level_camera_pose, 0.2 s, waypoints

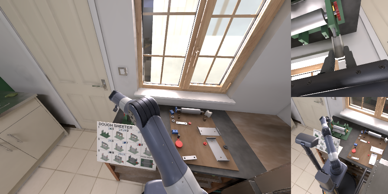R -184 556 644, 4 76 65, -100 0 7, 25. Base. Camera 798, 0 61 79, 100 0 0
R454639411504576565400500507025 B500500500

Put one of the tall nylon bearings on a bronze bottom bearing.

R454641411504576565400500507013
